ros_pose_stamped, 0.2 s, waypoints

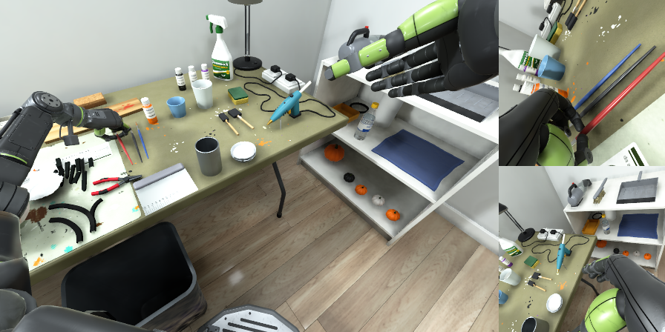R 385 -63 385, 33 71 -62, 79 -57 -23, 96, tips 15 -12 123, 21 106 124, 4 106 125, -13 107 122, -28 104 102. L 571 578 18, 26 21 -94, -72 69 -5, 0, tips 17 -36 106, 19 -55 107, 6 -44 66, -10 -41 59, -22 -41 53. Camera 99 18 494, 66 13 -74, 20 -98 0
right_pose: {position: {x: 0.3845, y: -0.0625, z: 0.3848}, orientation: {x: -0.821, y: -0.366, z: -0.331, w: 0.288}}
right_gripper: {position: 0.0960}
right_thumb: {thumb_x: 0.0149, thumb_y: -0.0120, thumb_z: 0.1231}
right_index: {index_x: 0.0211, index_y: 0.1056, index_z: 0.1242}
right_middle: {middle_x: 0.0039, middle_y: 0.1063, middle_z: 0.1253}
right_ring: {ring_x: -0.0126, ring_y: 0.1067, ring_z: 0.1216}
right_little: {little_x: -0.0282, little_y: 0.1043, little_z: 0.1022}
left_pose: {position: {x: 0.5712, y: 0.5777, z: 0.0175}, orientation: {x: -0.393, y: 0.904, z: 0.044, w: 0.164}}
left_gripper: {position: 0.0000}
left_thumb: {thumb_x: 0.0173, thumb_y: -0.0357, thumb_z: 0.1058}
left_index: {index_x: 0.0188, index_y: -0.0547, index_z: 0.1074}
left_middle: {middle_x: 0.0065, middle_y: -0.0438, middle_z: 0.0659}
left_ring: {ring_x: -0.0097, ring_y: -0.0409, ring_z: 0.0585}
left_little: {little_x: -0.0216, little_y: -0.0406, little_z: 0.0530}

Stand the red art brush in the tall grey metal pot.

right_pose: {position: {x: 0.3844, y: -0.0626, z: 0.3849}, orientation: {x: -0.821, y: -0.366, z: -0.332, w: 0.288}}
left_pose: {position: {x: 0.5718, y: 0.5732, z: 0.0540}, orientation: {x: -0.385, y: 0.904, z: 0.039, w: 0.180}}
left_thumb: {thumb_x: 0.0174, thumb_y: -0.0378, thumb_z: 0.1047}
left_index: {index_x: 0.0189, index_y: -0.0527, index_z: 0.1064}
left_middle: {middle_x: 0.0065, middle_y: -0.0437, middle_z: 0.0679}
left_ring: {ring_x: -0.0097, ring_y: -0.0419, ring_z: 0.0595}
left_little: {little_x: -0.0215, little_y: -0.0405, little_z: 0.0545}
